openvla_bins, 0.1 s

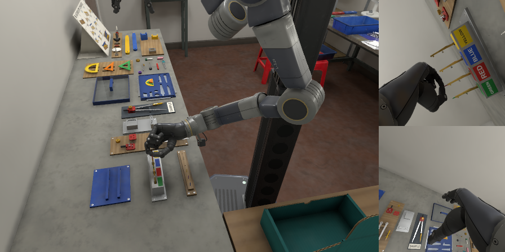R -182 -381 854, 0 78 62, -100 -4 5, 96, tips 15 -12 123, 21 106 124, 4 106 125, -13 107 122, -28 104 102. L -120 93 808, -47 68 -56, 88 29 -39, 0, tips 18 -39 106, 19 -51 108, 7 -43 67, -10 -41 60, -21 -40 54. Base. Camera 700, 0 -78 -62

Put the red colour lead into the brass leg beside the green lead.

128 128 128 128 128 128 255 128 128 128 128 128 128 128 128 128 128 128 128 128 128 128 128 128 128 128 128 128 0 128 128 128 128 128 128 128 128 128 128 128 128 128 128 128 128 128 128
